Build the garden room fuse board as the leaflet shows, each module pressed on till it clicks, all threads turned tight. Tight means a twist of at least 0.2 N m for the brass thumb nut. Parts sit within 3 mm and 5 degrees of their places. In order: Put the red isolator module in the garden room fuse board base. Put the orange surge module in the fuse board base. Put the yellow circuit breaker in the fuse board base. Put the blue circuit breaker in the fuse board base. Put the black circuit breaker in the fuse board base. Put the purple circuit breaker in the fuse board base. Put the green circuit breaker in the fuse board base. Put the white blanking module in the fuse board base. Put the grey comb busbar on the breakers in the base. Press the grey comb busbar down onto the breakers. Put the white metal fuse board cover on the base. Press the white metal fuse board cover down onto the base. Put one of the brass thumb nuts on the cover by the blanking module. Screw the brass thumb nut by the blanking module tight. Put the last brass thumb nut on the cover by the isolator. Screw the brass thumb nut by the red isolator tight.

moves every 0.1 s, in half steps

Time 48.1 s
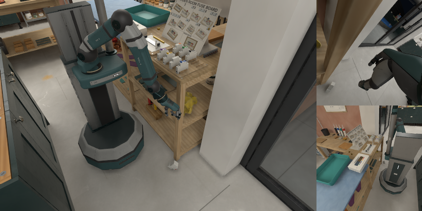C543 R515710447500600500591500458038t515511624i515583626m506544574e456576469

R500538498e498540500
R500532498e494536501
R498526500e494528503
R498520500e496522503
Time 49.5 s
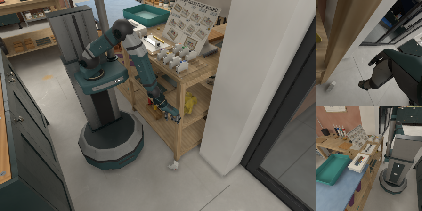C543 R515720447500600500591500458038t515511624i515583626m506544574e455587470

R500528500e500530500
R500536500e500536500
R500544500e500544500
R500548500e502548500
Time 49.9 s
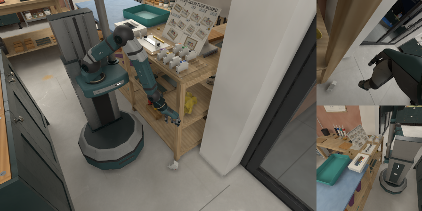C543 R515728447500600500591500458038t515511624i515583626m506544574e455594470

R500554500e506552497
R500550500e504550497
R500548500e502546500
R500542500e500542500
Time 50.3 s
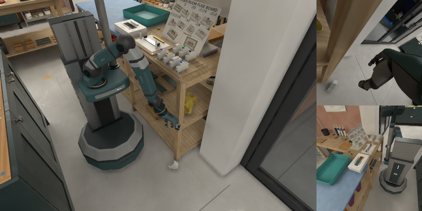C543 R515738447500600500591500458038t515511624i515583626m506544574e456605469

R500542500e500542500
R500542500e500542500
R500544500e500544500
R500546500e500546500
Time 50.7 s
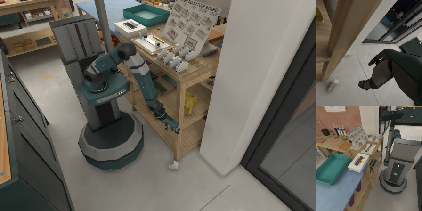C543 R515747447500600500591500458038t515511624i515583626m506544574e456613469

R500546500e500546500
R500542500e500544500
R500540500e498540500
R500544500e500544500
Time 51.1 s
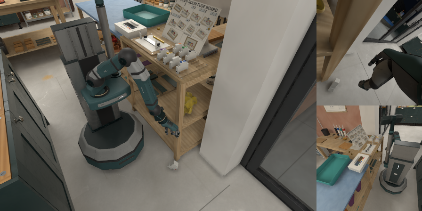C543 R515756447500600500591500458038t515511624i515583626m506544574e456623469

R498544500e500544500
R500542500e500542500
R500540498e500542500
R500542500e500542500
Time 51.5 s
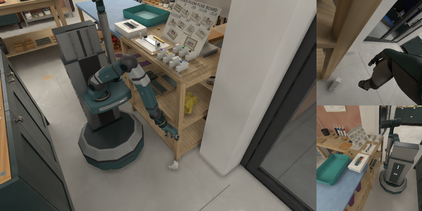C543 R515765446500600500591500458038t515511624i515583626m506544574e456631469

R500542500e500542500
R500542500e500542500
R500542500e500542500
R500542500e500542500
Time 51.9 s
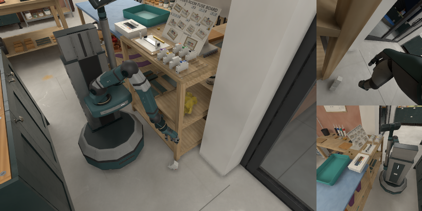C543 R515773446500600500591500458038t515511624i515583626m506544574e456640469

R500540500e498542500
R500544500e500544500
R500544500e500544500
R500544500e500544500
